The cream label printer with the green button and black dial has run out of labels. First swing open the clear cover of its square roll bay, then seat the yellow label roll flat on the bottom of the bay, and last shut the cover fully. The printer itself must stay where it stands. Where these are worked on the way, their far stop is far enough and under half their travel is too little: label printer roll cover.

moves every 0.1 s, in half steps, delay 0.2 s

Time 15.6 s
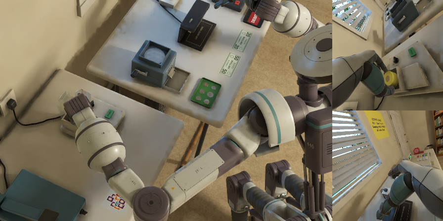C555 R598833641420554527524487596119t521486652i530630654m506630655e729871620 L453893513470595503489500401033t521479653i522405655m508444578e528843395

Lt500505500m500501506
Lm500500507
Lm500500507
L500492500m500500507
L500476500m500501506e499496501
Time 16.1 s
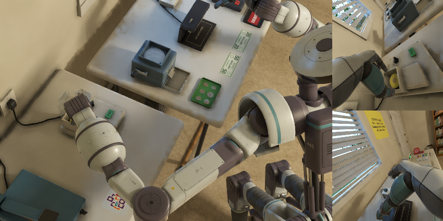C555 R598833641420554527524487596119t521486652i530630654m506630655e729871620 L453893513470595503489500401040t521483653i522401655m508445584e528843395

L499458499501500499500m500501505e499490499
L497442494
L491430486500500500500
L479410481
L472410474e489490512
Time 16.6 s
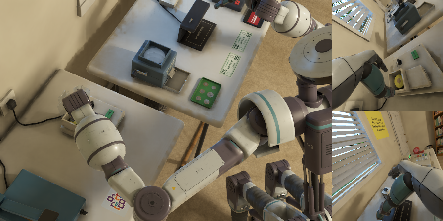C555 R598834641420554527524487596119t521486652i530630654m506630655e729872621 L453883512470595504489501401040t521484653i522401655m508446592e528842395

L462418482
L452442497
L438478514
L433506526
L445524525
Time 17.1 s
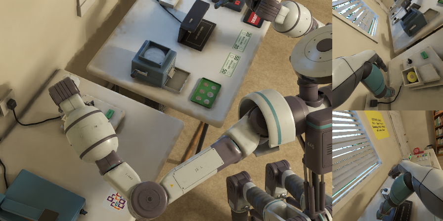C555 R599833641420554527524487596119t521486652i530630654m506630655e729871620 L443863509470595505489501401040t521484653i522400655m508446592e524840399

L467532516
L499538501
L522532490e516500474
L535516483e524500465
L542502481e525508466
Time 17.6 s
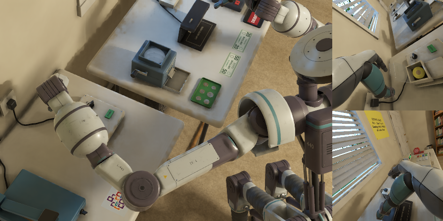C555 R598833641420554527524487596119t521486652i530630654m506630655e729871621 L435871512470595504489500401040t521484653i522400655m508446593e520839405

L551496476e528514463
L558502475e536510454
L562514473e539512454
L561522474
L555532475
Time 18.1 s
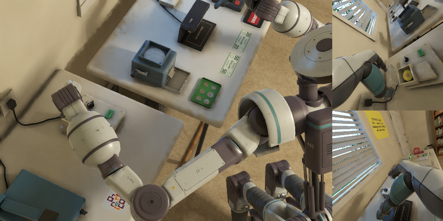C555 R598833641420554527524487596119t521486652i530630654m506630655e729871620 L449872506469595504489500401040t521484653i522400655m508446593e528841394

L550542478
L542548481
L532548486
L522542490e520500481
L514534494e512500490
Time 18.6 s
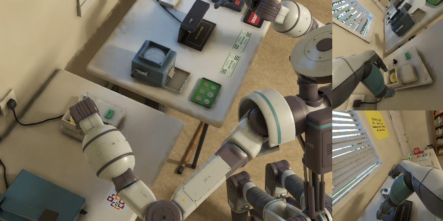C555 R598833641420554527524487596119t521486652i530630654m506630655e730871620 L461882501469595504489501401040t521484653i522400655m508446593e537845385

L508526497e507502493
Re499500501 L506520497
L506520497e504506498
L503510500e501508501
L501510499e501502499
